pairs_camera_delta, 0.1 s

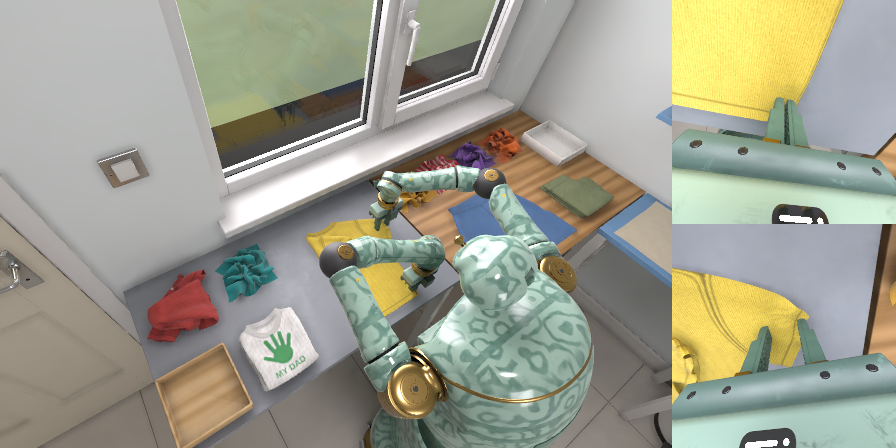R 167 3 1314, -5 62 78, 83 -41 38, 34. L 250 203 1168, -5 61 79, 83 -42 37, 2. Base. Camera 1049, 5 -61 -79

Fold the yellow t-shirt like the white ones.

R: position x=-1 y=+2 z=+3 | L: position x=-1 y=+2 z=+2 rotation rx=-0.2 ry=+0.0 rz=+0.0 grip=-1 | base forward=+0 left=+0 turn_left=+0.0
